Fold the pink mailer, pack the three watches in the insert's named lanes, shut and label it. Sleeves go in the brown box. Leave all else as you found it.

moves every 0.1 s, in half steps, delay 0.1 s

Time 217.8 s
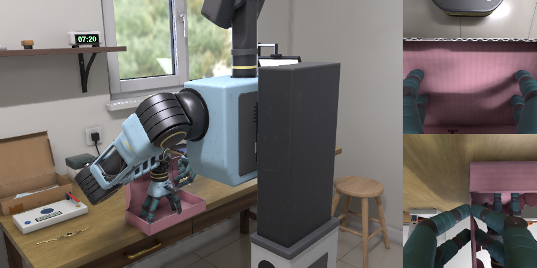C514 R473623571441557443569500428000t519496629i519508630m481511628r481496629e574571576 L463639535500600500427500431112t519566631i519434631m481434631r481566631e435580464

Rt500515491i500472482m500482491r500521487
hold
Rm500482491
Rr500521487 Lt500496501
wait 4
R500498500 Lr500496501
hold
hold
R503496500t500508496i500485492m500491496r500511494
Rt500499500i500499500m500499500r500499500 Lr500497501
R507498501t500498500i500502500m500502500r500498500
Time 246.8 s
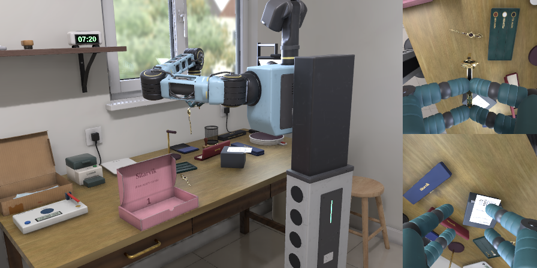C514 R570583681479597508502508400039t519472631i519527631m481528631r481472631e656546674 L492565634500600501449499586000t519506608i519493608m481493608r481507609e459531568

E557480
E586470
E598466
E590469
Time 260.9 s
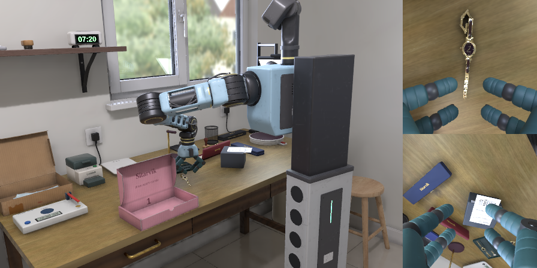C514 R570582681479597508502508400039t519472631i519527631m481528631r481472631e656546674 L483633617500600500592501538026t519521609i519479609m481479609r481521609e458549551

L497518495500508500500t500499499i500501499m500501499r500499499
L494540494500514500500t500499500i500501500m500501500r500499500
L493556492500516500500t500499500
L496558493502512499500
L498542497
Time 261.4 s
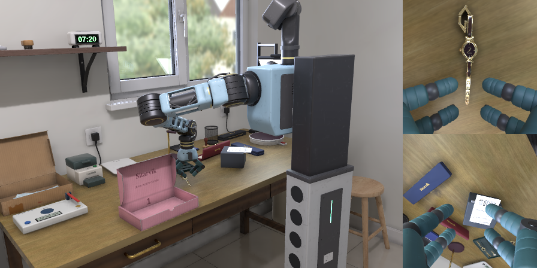C514 R570582681479597508502508400039t519472631i519527631m481528631r481472631e656546674 L482639616500600499595501532024t519520609i519480609m481480609r481520609e459552552

hold
L501508497501502502500
hold
hold
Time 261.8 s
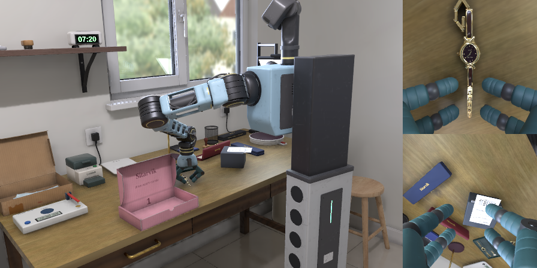C514 R570582681479597508502508400039t519472631i519527631m481528631r481472631e656546674 L482643616500600500595500530024t519520609i519480609m481480609r481520609e459553552

hold
L502500499
L502504499
L502508499
L501510497
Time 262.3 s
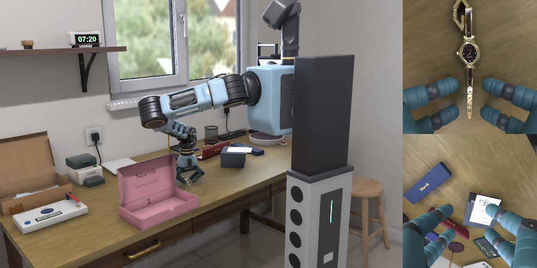C514 R570582681479597508502508400039t519472631i519527631m481528631r481472631e656546674 L482644616499600500596501530024t519520609i519480609m481480609r481520609e459553552

L499512498
L500512500e500500509
L502498499e500500504
Le500502500
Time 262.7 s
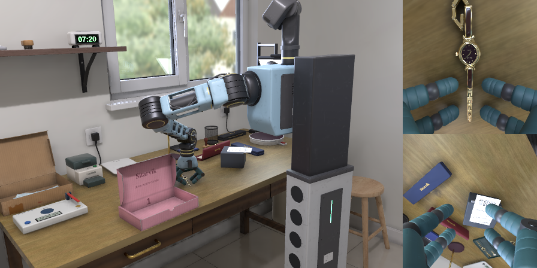C514 R570582681479597508502508400039t519472631i519527631m481528631r481472631e656546674 L482645616499600500596501530023t519520609i519480609m481480609r481520609e459553553

L499498498r500501501
hold
hold
hold
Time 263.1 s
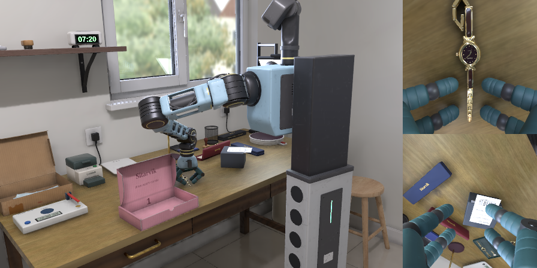C514 R570583681479597508502508400039t519472631i519527631m481528631r481472631e656547674 L482645616499600500596500530023t519520609i519480609m481480609r481520609e459553553

Lt500495500i500505500m500505500r500495500
hold
L502500499t500495500i500505500m500505500r500495500
L502502499t500495500i500505500m500505500r500495500
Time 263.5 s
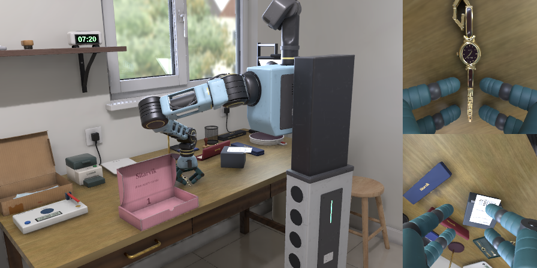C514 R570582681479597508502508400039t519472631i519527631m481528631r481472631e656547674 L482645616499600500596501530016t519516609i519484609m481484609r481516609e459553553

Lt500495500i500505500m500505500r500495500
Lt500495500i500505500m500505500r500495500
L500502500t500495500i500505500m500505500r500495500
Lt500495500i500505500m500505500r500495500
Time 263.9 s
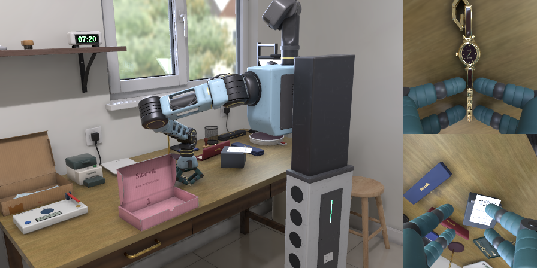C514 R570582681479597508502508400039t519472631i519527631m481528631r481472631e656547674 L482645616499600500596501530006t519511609i519489609m481488609r481511609e459553553

Lt500497500i500505500m500505500r500495500
Lt500501500i500499500m500505500r500495500
Lt500499499i500502499m500501499r500499499
L501502497t500497498i500504497m500502498r500498498
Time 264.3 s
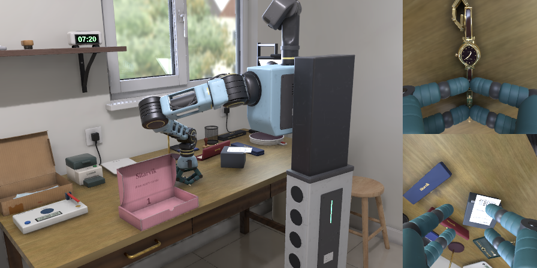C514 R570582681479597508502508400039t519472631i519527631m481528631r481472631e656547674 L482645616499600500596501530000t519508609i519492609m481493609r481507609e459553553

Lm500502497
L501500497m500503498r500497498
hold
hold
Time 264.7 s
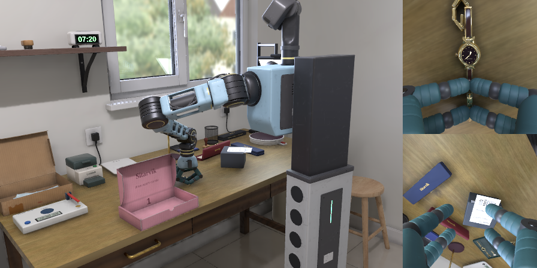C514 R570582681479597508502508400039t519472631i519527631m481528631r481472631e656547674 L482645616499600500596501530000t519506608i519493608m481493608r481507608e459553553

hold
hold
hold
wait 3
L502492499
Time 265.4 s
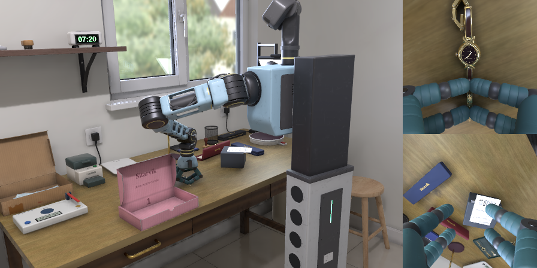C514 R570582681479597508502508400039t519472631i519527631m481528631r481472631e656547674 L482645616499600500596501530000t519506608i519493608m481493608r481507608e459553553

L502486499
L500480500
L500474500t500498499i500504498m500504498r500496498
L499462503t500497498i500505497m500505497r500495497
